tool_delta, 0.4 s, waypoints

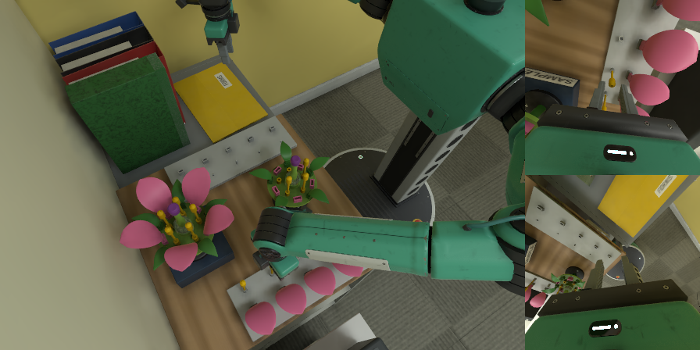R -101 630 738, 9 100 0, 16 -2 99, 34. L 18 788 211, 0 100 0, 58 0 -82, 28. Base. Camera 1716, -1 87 50, 100 1 0

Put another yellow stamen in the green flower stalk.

R500500500 L501500531500500500500 B500500500
